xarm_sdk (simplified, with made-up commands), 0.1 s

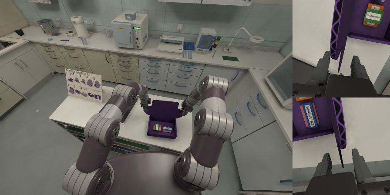R 478 -342 188, 6 10 -99, 98 -21 4, 44. L 538 -42 189, 2 -11 -99, -98 20 -4, 44. Base. Camera 21 -8 954, 63 -4 -77, -7 -100 0
right.set_servo_cartesian([478.2, -342.4, 188.1, 177.6, -6.2, 78.4])
right.set_gripper_position(397)
left.set_servo_cartesian([538.0, -41.6, 189.4, -177.5, -5.9, -102.0])
left.set_gripper_position(398)
base.move(0.0, 0.0, 0.0)

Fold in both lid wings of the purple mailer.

right.set_servo_cartesian([478.0, -341.4, 188.9, 177.6, -6.2, 78.4])
left.set_servo_cartesian([538.4, -40.2, 189.4, -177.5, -5.9, -102.1])
base.move(0.1, 0.0, 0.0)
